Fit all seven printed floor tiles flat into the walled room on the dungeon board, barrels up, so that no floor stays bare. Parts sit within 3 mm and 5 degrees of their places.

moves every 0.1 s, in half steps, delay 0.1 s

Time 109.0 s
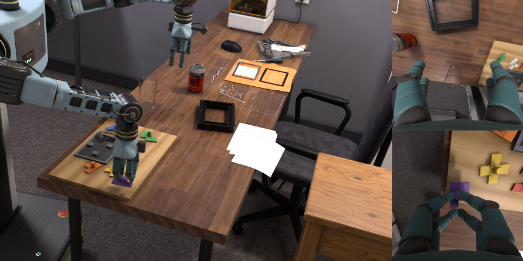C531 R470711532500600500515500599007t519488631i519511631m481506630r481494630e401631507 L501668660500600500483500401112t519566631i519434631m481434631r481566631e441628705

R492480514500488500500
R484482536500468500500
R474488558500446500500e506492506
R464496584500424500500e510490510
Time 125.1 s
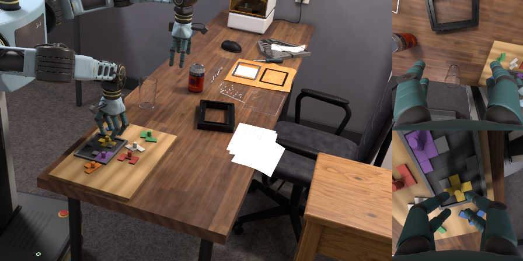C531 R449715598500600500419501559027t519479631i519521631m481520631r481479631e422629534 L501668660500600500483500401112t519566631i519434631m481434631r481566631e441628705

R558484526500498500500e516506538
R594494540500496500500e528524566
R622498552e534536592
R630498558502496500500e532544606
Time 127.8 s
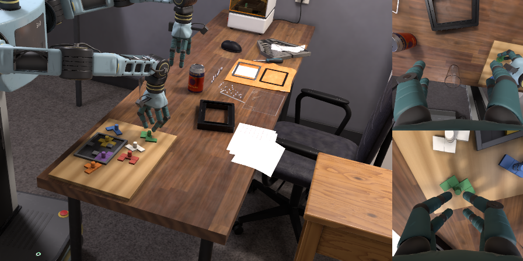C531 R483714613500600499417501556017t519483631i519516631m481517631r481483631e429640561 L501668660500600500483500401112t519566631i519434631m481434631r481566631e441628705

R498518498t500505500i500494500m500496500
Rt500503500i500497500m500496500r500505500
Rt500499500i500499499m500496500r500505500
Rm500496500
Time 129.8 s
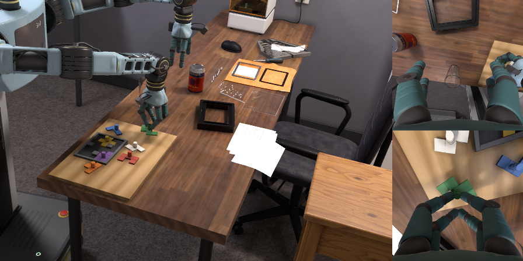C531 R483711612500600500417501556007t519488631i519511631m481507630r481495630e429639561 L501668660500600500483500401112t519566631i519434631m481434631r481566631e441628705

hold
R494488496500504500500
R488480492500512500500
R474480478500534500500e498474470
R458488462500558502500e494470448
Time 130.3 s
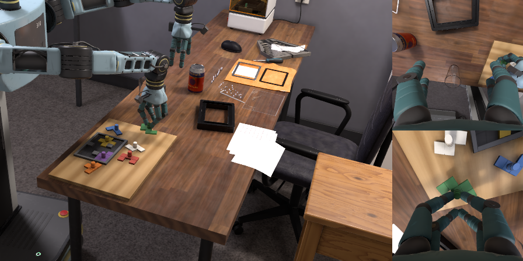C531 R482710612500600499419501559007t519488631i519511631m481507630r481495630e428638560 L501668660500600500483500401112t519566631i519434631m481434631r481566631e441628705

R440496444500584502500e488464426
R426498432500600502500e480460412
R416500426502610502500e474462406
R410500424502614502500e466460406
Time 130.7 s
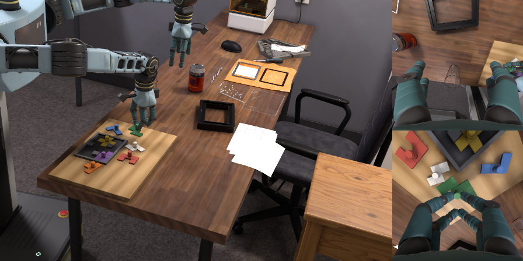C531 R473709603500600500455500589007t519488631i519511631m481507630r481495630e427632549 L501668660500600500483500401112t519566631i519434631m481434631r481566631e441628705

R406500422502616504500e460462410
R404498422500616504500e454462414
R400498422500616504500e448464418
R400500426500614504500e442466420
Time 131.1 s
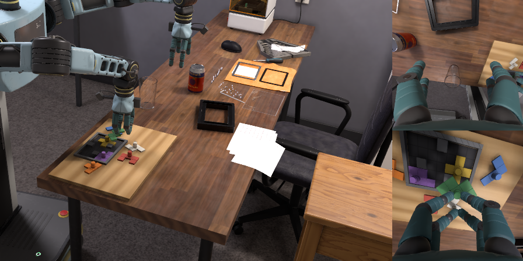C531 R458709591500600501519499598007t519488631i519511631m481507630r481495630e420624533 L501668660500600500483500401112t519566631i519434631m481434631r481566631e441628705

R404500432500606502500e442472430
R416500442500592502500e448484440
R438506460500566502500
R462514476500540502500
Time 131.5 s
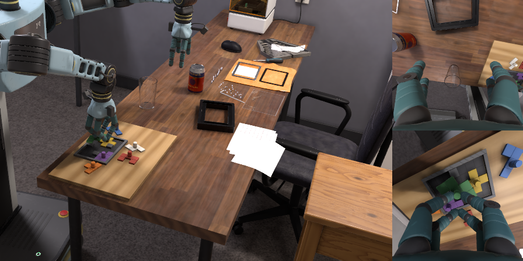C531 R443709580500600502570499571007t519488631i519511631m481507630r481495630e410619520 L501668660500600500483500401112t519566631i519434631m481434631r481566631e441628705

R480524488e496526482
R492530494500508502500
R496528498
R498522498
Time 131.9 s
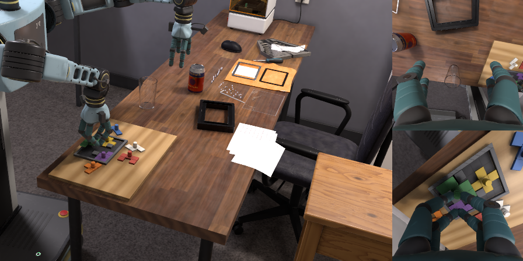C531 R439713578499600502579499562007t519488631i519511631m481507630r481495630e408622517 L501668660500600500483500401112t519566631i519434631m481434631r481566631e441628705

R496514500
hold
R498502500
hold
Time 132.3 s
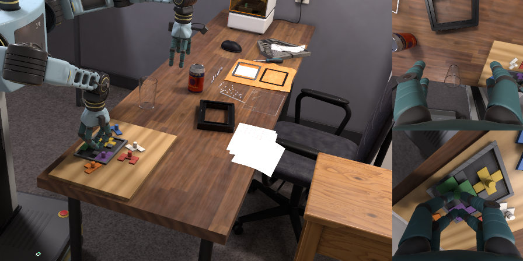C531 R439715578499600502579500562007t519488631i519511631m481507630r481495630e409624517 L501668660500600500483500401112t519566631i519434631m481434631r481566631e441628705

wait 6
R500500500
R500500498
R500502498
R500504498
R500506500
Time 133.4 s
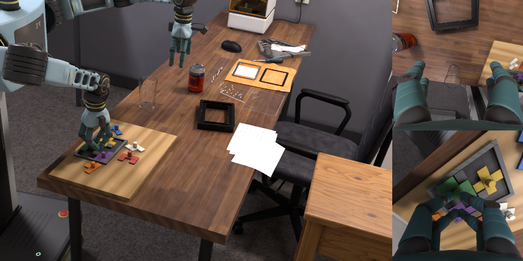C531 R440716577499600502579500562007t519488631i519511631m481507630r481495630e409624517 L501668660500600500483500401112t519566631i519434631m481434631r481566631e441628705

R498508500
R498510500
R498510502
R498508502
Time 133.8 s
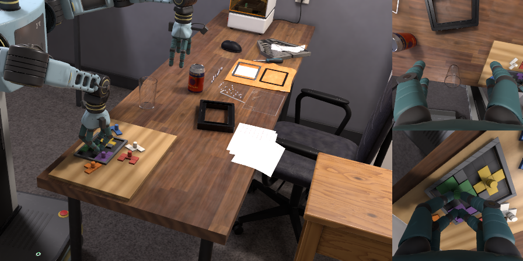C531 R440717577499600502579500562007t519488631i519511631m481507630r481495630e409625517 L501668660500600500483500401112t519566631i519434631m481434631r481566631e441628705

R498506502
R498504500
hold
hold
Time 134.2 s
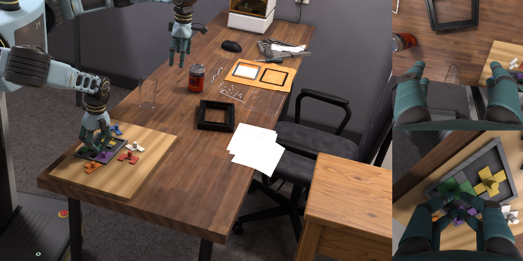C531 R440718578499600502579500562007t519488631i519511631m481507630r481495630e410625517 L501668660500600500483500401112t519566631i519434631m481434631r481566631e441628705

hold
Rt500504499i500493498m500495498r500505498
Rt500501500i500501500m500501500r500501500
Rt500498500i500502500m500502500r500498500
Rt500496500i500504500m500504500r500496500
Rt500490500i500509500m500510500r500486500
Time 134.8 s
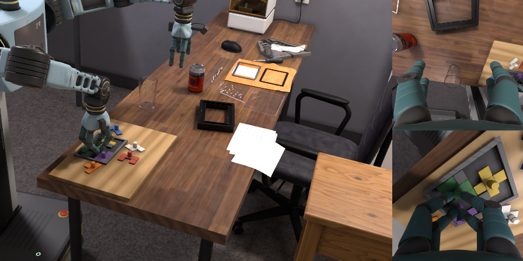C531 R440718578499600502579500562010t519487631i519513631m481509630r481494631e410626517 L501668660500600500483500401112t519566631i519434631m481434631r481566631e441628705

Rm500511500r500486500
Rt500496500i500505500m500509501
Rr500494500
R498488500
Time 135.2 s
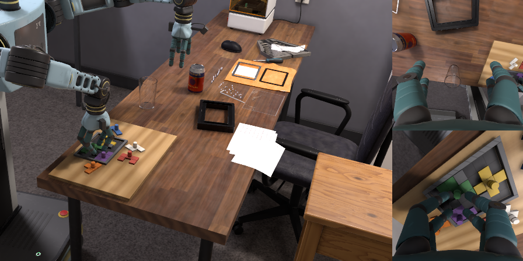C531 R440718578499600502579500562027t519478631i519521631m481518631r481482631e410626517 L501668660500600500483500401112t519566631i519434631m481434631r481566631e441628705

R498468500
R500456500500496500500m500501500
R504458502500492500500
R522470506500480500500
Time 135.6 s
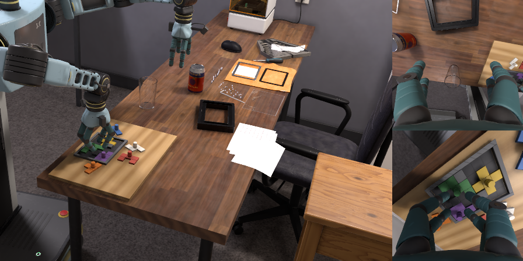C531 R440715578499600502578499562026t519479631i519521631m481520631r481479631e409624516 L501668660500600500483500401112t519566631i519434631m481434631r481566631e441628705

R548484514500460500500
R574494522498438500500e538510542
R594498530498420498500e548516556
R604498536498410498500e552524564
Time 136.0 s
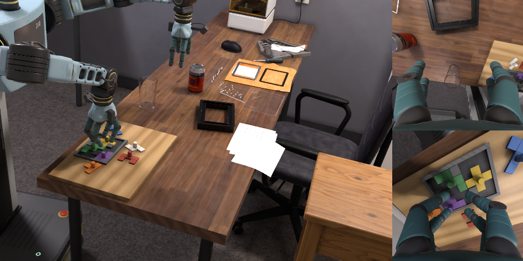C531 R447711579499600501565500576026t519479631i519521631m481521631r481479631e411624519 L501668660500600500483500401112t519566631i519434631m481434631r481566631e441628705

R610498540500404498500e550532566
R604498538500406496500e546532568
R594500534500414496500
R572502528500430496500
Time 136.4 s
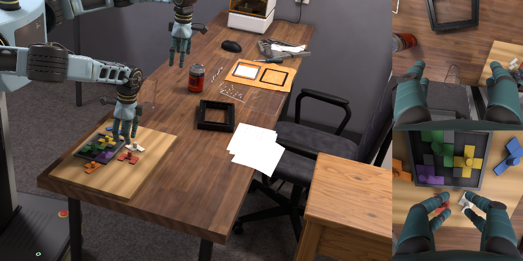C531 R464711585498600500518500598026t519479631i519521631m481521631r481479631e420628530 L501668660500600500483500401112t519566631i519434631m481434631r481566631e441628705

R546506518500454496500
R522506508500474498500
R508504502
hold
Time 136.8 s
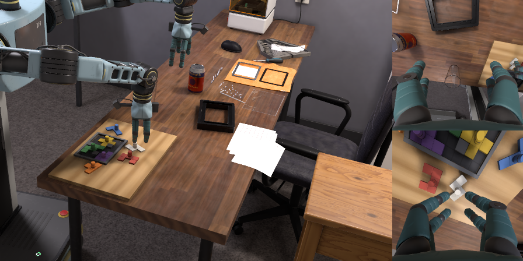C531 R474712589499600500486500599026t519479631i519521631m481521631r481479631e423632537 L501668660500600500483500401112t519566631i519434631m481434631r481566631e441628705

hold
hold
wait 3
R498508500t500505500i500495500m500495500r500504500
R498520500
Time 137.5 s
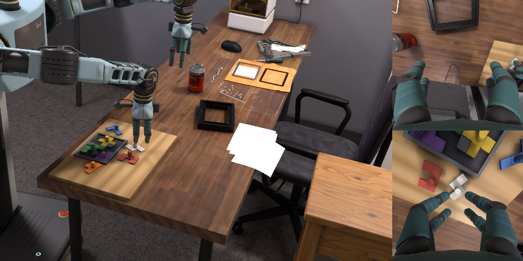C531 R475712589500600500484500599024t519480631i519520631m481520631r481480631e424633537 L501668660500600500483500401112t519566631i519434631m481434631r481566631e441628705

R498528500t500505500i500495500m500495500
R498530500t500505500i500495500m500495500r500504500
R498526498t500505500i500495500m500495500r500504500
R498518498t500505500i500495500m500495500r500504500
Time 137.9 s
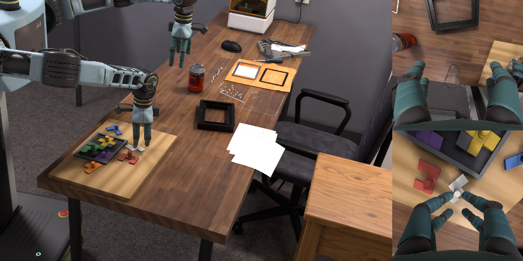C531 R475716589500600500484500599013t519485631i519515631m481515631r481484631e424635538 L501668660500600500483500401112t519566631i519434631m481434631r481566631e441628705

R498510498t500505500i500495500m500495500r500504500
Rt500499500i500500499m500495500r500504501
Rt500499500m500495500r500504501
Ri500500499m500495500r500504500
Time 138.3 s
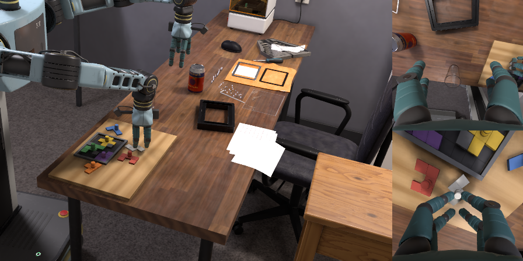C531 R475718589500600500484500599010t519487632i519513631m481509631r481488631e424636538 L501668660500600500483500401112t519566631i519434631m481434631r481566631e441628705

Rm500496500r500506500
Ri500501500m500497500r500506500
Rt500504499i500496499m500496498r500504498
Rt500507497i500491496m500491495r500508495
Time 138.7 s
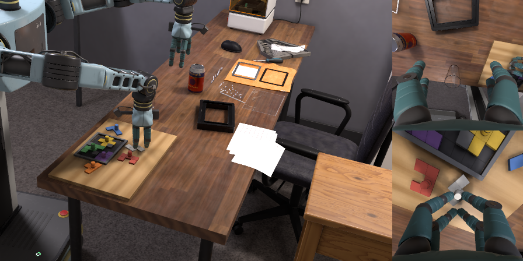C531 R475718589500600500484500599011t519487631i519514631m481506632r481493632e424636538 L501668660500600500483500401112t519566631i519434631m481434631r481566631e441628705

Rt500509496i500487495m500487493r500512493
R498498500i500487495
R498490500t500508497
R498480500
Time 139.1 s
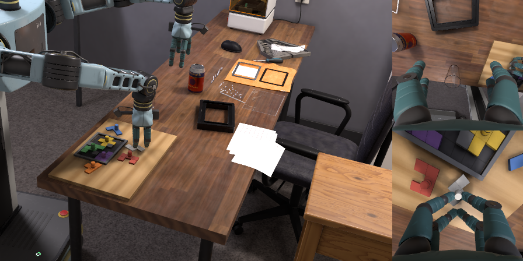C531 R475718589500600500484500599008t519489630i519513630m481505630r481493630e424636538 L501668660500600500483500401112t519566631i519434631m481434631r481566631e441628705

R498464498e496478498
R498456498
R498464500
hold
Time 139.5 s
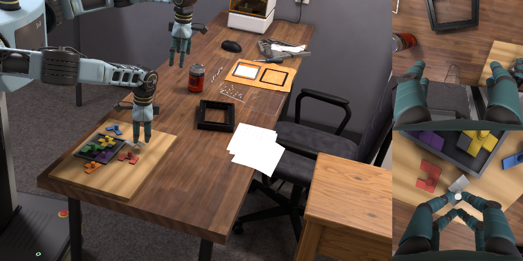C531 R475713589500600500484500599008t519489631i519513630m481505630r481493630e424633538 L501668660500600500483500401112t519566631i519434631m481434631r481566631e441628705

R498492500
hold
hold
hold
R490488498500498500500
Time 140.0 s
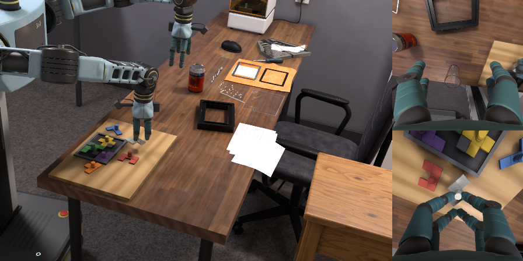C531 R475711589500600500484500599008t519489631i519513630m481505630r481493630e424632538 L501668660500600500483500401112t519566631i519434631m481434631r481566631e441628705

R478480494500492500500
R446482486502476500500
R414488476502460500500
R390496470502450500500e460480430
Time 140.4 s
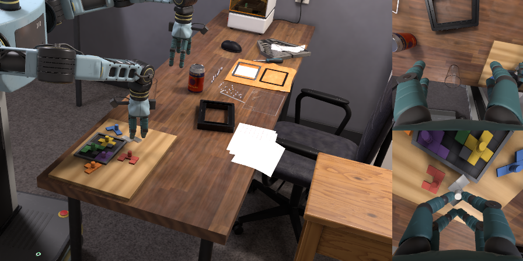C531 R470709588500600500476500597008t519489631i519513630m481505630r481493630e422630535 L501668660500600500483500401112t519566631i519434631m481434631r481566631e441628705

R386500468500448500500e456478432
R408506474500458502500
R440514484500472502500
R470524492
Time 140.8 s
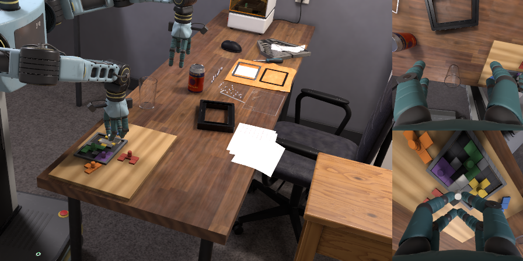C531 R453709584501600501451500587008t519489631i519513630m481505630r481493630e415627523 L501668660500600500483500401112t519566631i519434631m481434631r481566631e441628705

R488532496
R494530498
R496522500500500502500
R498512500
